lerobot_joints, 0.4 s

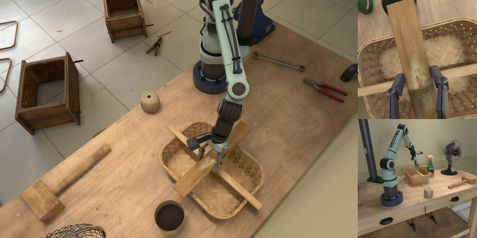R joints 13 36 22 99 30 31 28, 446 -45 157, 22 -21 -95, -69 -72 0, 44. Camera 752 -95 854, -54 -4 -84, -2 100 -4
{"j1.pos": 12.6, "j2.pos": 36.1, "j3.pos": 21.9, "j4.pos": 98.7, "j5.pos": 30.0, "j6.pos": 31.0, "j7.pos": 28.3, "grip.pos": 48}

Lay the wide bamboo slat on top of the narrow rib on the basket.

{"j1.pos": 13.1, "j2.pos": 37.0, "j3.pos": 21.3, "j4.pos": 97.7, "j5.pos": 30.0, "j6.pos": 30.9, "j7.pos": 28.2, "grip.pos": 38}
